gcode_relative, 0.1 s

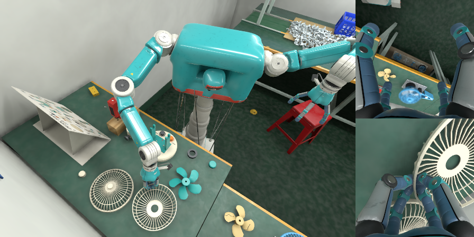R 602 -184 40, 31 7 -95, 90 -33 27, 0, tips 0 -7 122, 6 0 123, 0 6 123, -8 0 122. L 262 397 367, -1 0 -100, -79 61 0, 124, tips 0 69 123, 69 0 124, 0 -69 124, -69 0 124. Base. Camera 870 -67 901, -62 -7 -78, -20 98 8

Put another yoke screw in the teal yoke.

T1 M100 (thumb) 0.0 -3.4 1.3
T1 M100 (index) 5.8 -0.5 2.7
T1 M100 (middle) 0.0 5.3 2.7
T1 M100 (ring) -5.6 -0.5 2.1
T2 G91 G1 X0.0 Y0.0 Z0.0 A0.0 B0.0 C0.0 S124.6
